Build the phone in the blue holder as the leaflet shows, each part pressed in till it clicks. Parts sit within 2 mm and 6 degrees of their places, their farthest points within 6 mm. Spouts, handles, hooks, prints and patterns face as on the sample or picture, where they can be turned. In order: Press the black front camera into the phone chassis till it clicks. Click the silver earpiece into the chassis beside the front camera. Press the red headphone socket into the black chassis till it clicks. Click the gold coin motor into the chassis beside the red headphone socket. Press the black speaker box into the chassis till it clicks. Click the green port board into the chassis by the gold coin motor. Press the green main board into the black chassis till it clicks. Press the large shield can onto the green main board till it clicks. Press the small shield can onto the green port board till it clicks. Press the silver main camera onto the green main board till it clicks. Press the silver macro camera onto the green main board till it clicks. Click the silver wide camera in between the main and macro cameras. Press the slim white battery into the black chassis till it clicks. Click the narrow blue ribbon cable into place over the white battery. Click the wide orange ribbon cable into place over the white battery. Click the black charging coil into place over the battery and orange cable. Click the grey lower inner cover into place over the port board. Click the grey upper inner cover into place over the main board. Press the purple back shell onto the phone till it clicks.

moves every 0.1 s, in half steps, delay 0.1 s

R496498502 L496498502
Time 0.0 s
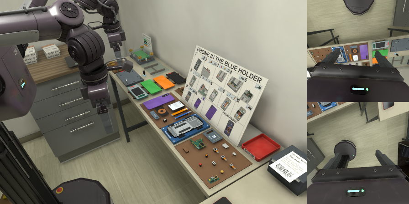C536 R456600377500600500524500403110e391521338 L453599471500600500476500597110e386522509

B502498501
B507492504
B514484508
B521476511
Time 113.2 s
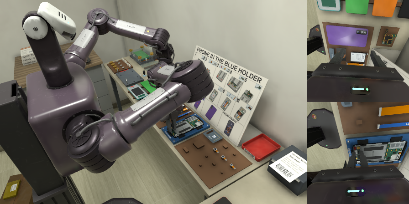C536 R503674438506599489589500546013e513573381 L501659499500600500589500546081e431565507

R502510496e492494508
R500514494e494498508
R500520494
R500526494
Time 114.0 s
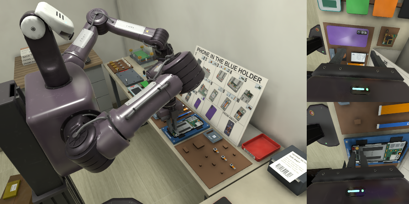C536 R503676438506599488589500545013e512572382 L501659499500600500589500546081e431565507

R502512494
R500498494
R500490494
R502484494
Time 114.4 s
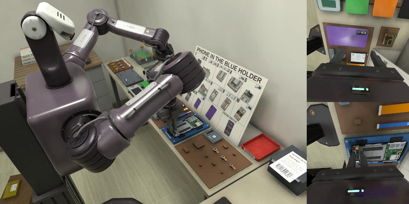C536 R503675438506599487589501546013e512571382 L502660500499600500589501546081e431565507

R513484483502508498500
R528486472504518500500
R550486459506528502500
R565488448506536502500
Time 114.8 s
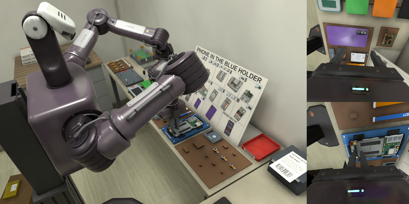C536 R507672435505599488592500540013e514570377 L501659500500600500589500546081e431565507

R571490442506540502500e524500428
R571492442508540502500e520504429
R569496444508540502500e516506429
R567500442506540500500
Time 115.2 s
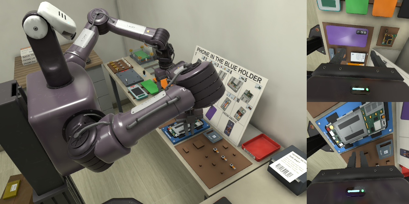C536 R522670424501600493599500511013e519570361 L502659499500600500589500546081e431565507

R569504442506540500500
R567508446508538500500
R555508455506532498500
R538506466504522498500
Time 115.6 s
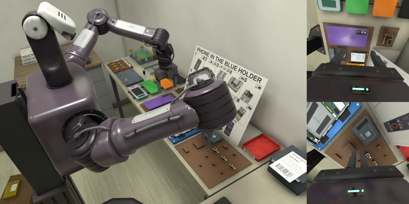C536 R537671412499600498598500481013e521573345 L501659499500600500589500546081e431565507

R521504481502512498500
R510500491500506498500
R502498498500504500500
hold
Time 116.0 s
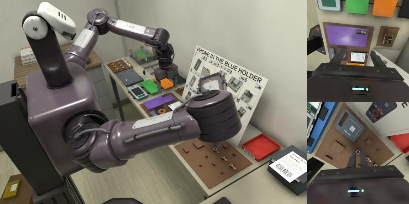C536 R543672406500600500595500470013e522575341 L502659499500600500589500546081e431565507

R498500500
hold
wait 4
R496498500
hold
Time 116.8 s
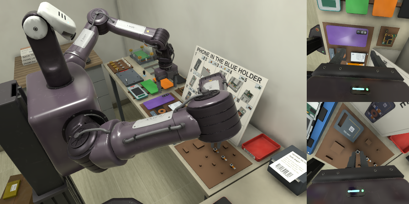C536 R543672407500600500595500469013e522575341 L502659499500600500589500546081e431565507

hold
hold
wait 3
R498508498
R500516498
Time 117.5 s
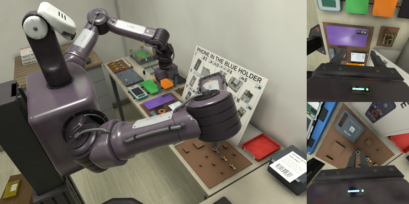C536 R543673407500600500595500469013e522575341 L502659499500600500589500546081e431565507

R500516498
R498512498
R498506498
R498504498
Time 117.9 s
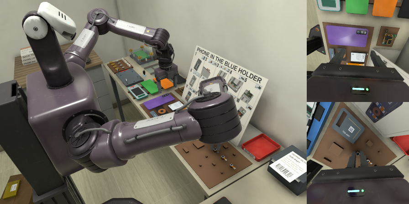C536 R543676407500600500595500469013e522577341 L502659499500600500589500546081e431565507

hold
R498500498500500500495
hold
hold
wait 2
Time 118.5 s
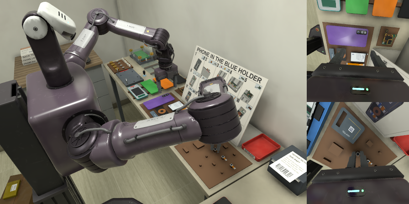C536 R543676407500600500595500469008e522577341 L501659499500600500589500546081e431565507

hold
hold
R498500498500500500497
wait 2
R498490498
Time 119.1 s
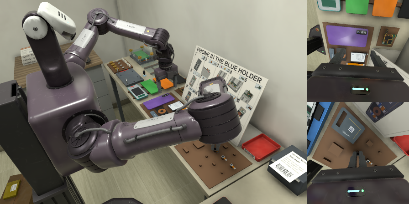C536 R543676407500600500595500469007e522577341 L502659499500600500589500546081e431565507

R496478502e496486506
R491478519e497486520
R482484537e500494536
R475488558e501498554
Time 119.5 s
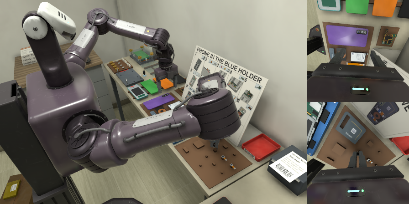C536 R542673409500600500595500469007e522575342 L502659499500600500589500546081e431565507

R468488576e498498570
R463490584
R463492584
R465496582
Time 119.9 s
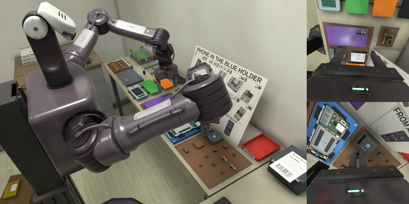C536 R536671426500600500595500469007e521574356 L502659499500600500589500546081e431565507

R465500580
R465502582e477510582
R467506578e473512580
R472508564e476516566
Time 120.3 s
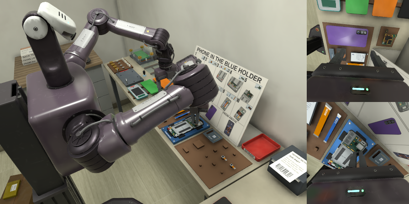C536 R527671447500600499595500469007e516577377 L501659499500600500589500546081e431565507

R481508543e481514547
R489504523
R495500510
hold
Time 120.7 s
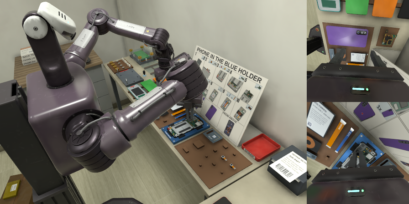C536 R524673454500600500595500469007e513578384 L501659500500600500589500546081e431565507

hold
hold
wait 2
R500498494
hold
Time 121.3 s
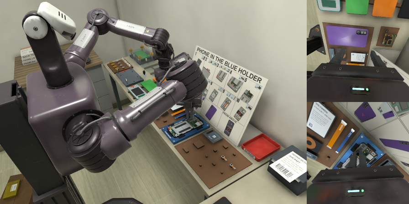C536 R524673454500600500595500469007e513579384 L501659500500600500589500546081e431565507

R500498496
hold
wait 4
R500504498500498500500
R500508498
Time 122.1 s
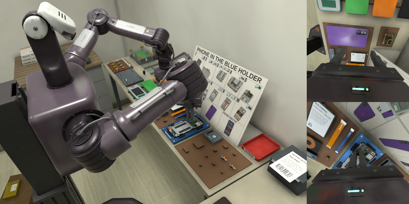C536 R524673454500600500595500469007e513579384 L501659499500600500589500546081e431565507

R498510498
R498508498
hold
R500502496502500500506
